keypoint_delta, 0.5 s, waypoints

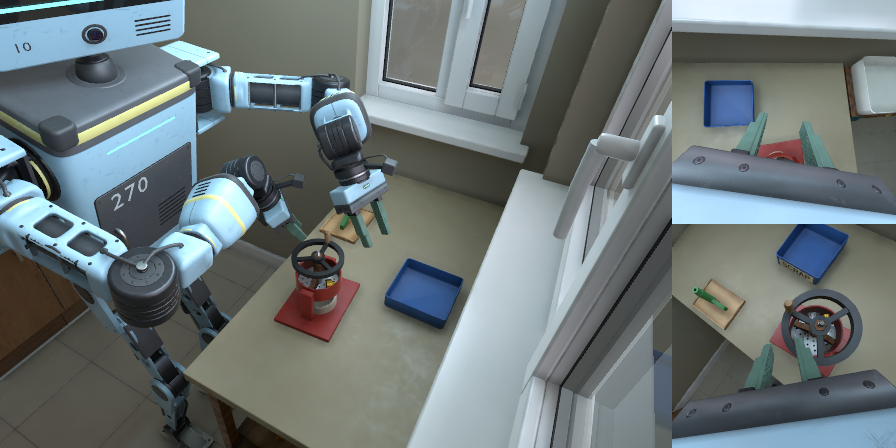R -75 671 773, 49 85 17, 32 1 -95, 30. L 92 583 662, 37 86 -36, -69 0 -72, 46. Base. Camera 877, 1 64 77, 100 -2 0

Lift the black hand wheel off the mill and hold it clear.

R528541505500501500500501500 L500501500 B500500500
